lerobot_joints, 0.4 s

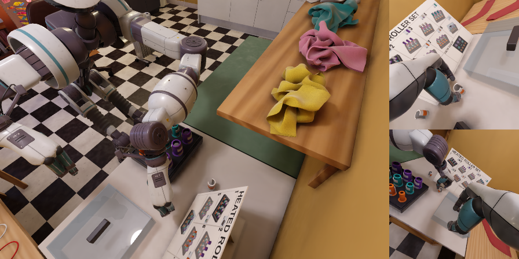R joints -24 75 85 137 83 -81 33, 490 -455 241, 0 0 -100, 100 0 0, 23, tips 22 28 153, 23 88 155, 9 54 92. L joints 121 -2 -90 79 59 -63 48, 748 -364 71, 0 1 -100, -76 65 0, 23, tips 21 -27 153, 23 -88 154, 9 -54 93. Torso joints 291. Base. Camera 960 -480 722, -33 53 -78, 87 50 -3
{"right_j1.pos": -23.8, "right_j2.pos": 75.1, "right_j3.pos": 84.7, "right_j4.pos": 137.3, "right_j5.pos": 82.7, "right_j6.pos": -80.8, "right_j7.pos": 32.7, "right_grip.pos": 19, "right_thumb_x.pos": 21.6, "right_thumb_y.pos": 28.1, "right_thumb_z.pos": 153.0, "right_index_x.pos": 22.5, "right_index_y.pos": 87.9, "right_index_z.pos": 154.9, "right_middle_x.pos": 9.0, "right_middle_y.pos": 54.3, "right_middle_z.pos": 92.3, "left_j1.pos": 121.2, "left_j2.pos": -2.3, "left_j3.pos": -89.9, "left_j4.pos": 79.1, "left_j5.pos": 59.2, "left_j6.pos": -62.8, "left_j7.pos": 47.6, "left_grip.pos": 20, "left_thumb_x.pos": 21.5, "left_thumb_y.pos": -27.3, "left_thumb_z.pos": 153.0, "left_index_x.pos": 22.6, "left_index_y.pos": -88.1, "left_index_z.pos": 154.2, "left_middle_x.pos": 8.7, "left_middle_y.pos": -54.2, "left_middle_z.pos": 93.1, "t1.pos": 290.9, "forward.pos": 0.0, "left.pos": 0.0, "turn_left.pos": 0.0}

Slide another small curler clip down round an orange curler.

{"right_j1.pos": -23.7, "right_j2.pos": 75.1, "right_j3.pos": 84.8, "right_j4.pos": 137.3, "right_j5.pos": 82.7, "right_j6.pos": -80.8, "right_j7.pos": 32.6, "right_grip.pos": 19, "right_thumb_x.pos": 21.5, "right_thumb_y.pos": 27.5, "right_thumb_z.pos": 153.1, "right_index_x.pos": 22.5, "right_index_y.pos": 88.5, "right_index_z.pos": 154.1, "right_middle_x.pos": 9.0, "right_middle_y.pos": 54.5, "right_middle_z.pos": 92.6, "left_j1.pos": 119.5, "left_j2.pos": -2.5, "left_j3.pos": -90.6, "left_j4.pos": 78.3, "left_j5.pos": 57.6, "left_j6.pos": -61.8, "left_j7.pos": 47.6, "left_grip.pos": 13, "left_thumb_x.pos": 21.6, "left_thumb_y.pos": -33.8, "left_thumb_z.pos": 153.0, "left_index_x.pos": 22.7, "left_index_y.pos": -83.2, "left_index_z.pos": 154.2, "left_middle_x.pos": 8.6, "left_middle_y.pos": -54.2, "left_middle_z.pos": 93.5, "t1.pos": 290.8, "forward.pos": 0.0, "left.pos": -0.1, "turn_left.pos": 0.0}
